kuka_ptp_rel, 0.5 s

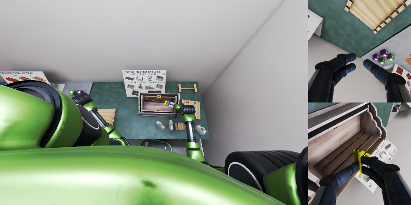R joints -14 -13 106 3 -69 -64, 472 -32 211, 41 73 -55, -12 64 76, 0, tips 0 -7 145, 12 8 146, -12 8 146. L joints 55 -12 126 -29 -80 -92, 301 573 317, 45 30 -84, -68 73 -11, 14, tips 0 16 145, 12 -16 147, -12 -15 147. Torso joints 838. Base. Camera 91 14 1021, 41 9 -91, 21 -98 0

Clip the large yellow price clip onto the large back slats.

R: PTP_REL {A1 -5.33, A2 7.95, A3 -1.91, A4 -7.13, A5 1.88, A6 -28.07}
L: GRIP(14.5)
